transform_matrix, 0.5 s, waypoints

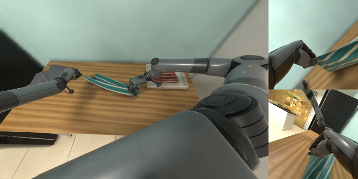R 416 -127 954, -11 48 -87, 25 86 45, 0, tips 15 44 122, 24 49 124, 6 50 125, -13 47 121. L 700 196 962, 55 -22 -80, -63 53 -58, 0, tips 17 -39 124, 24 -53 126, 6 -53 127, -13 -48 121. Base. Head -22 58. Camera 114 -26 1486, 49 -20 -85, -38 -93 0
right matrix: -0.962 0.252 -0.109 0.416 0.170 0.859 0.483 -0.127 0.215 0.446 -0.869 0.954; gripper: 0.000; thumb: 0.015 0.044 0.122; index: 0.024 0.049 0.124; middle: 0.006 0.050 0.125; ring: -0.013 0.047 0.121
left matrix: -0.551 -0.626 0.551 0.700 -0.821 0.525 -0.224 0.196 -0.149 -0.576 -0.804 0.962; gripper: 0.000; thumb: 0.017 -0.039 0.124; index: 0.024 -0.053 0.126; middle: 0.006 -0.053 0.127; ring: -0.013 -0.048 0.121
base: 0.000 0.000 0.000
head: -0.385 1.011

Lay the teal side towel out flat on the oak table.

right matrix: -0.903 -0.006 -0.431 0.340 -0.234 0.846 0.479 -0.063 0.361 0.533 -0.765 0.874; thumb: 0.023 0.078 0.101; index: 0.022 0.028 0.113; middle: 0.006 0.035 0.117
left matrix: -0.473 -0.626 0.620 0.617 -0.841 0.530 -0.107 0.264 -0.261 -0.572 -0.777 0.874; thumb: 0.024 -0.080 0.101; index: 0.022 -0.026 0.112; middle: 0.006 -0.035 0.117; ring: -0.012 -0.048 0.121
head: -0.383 1.011
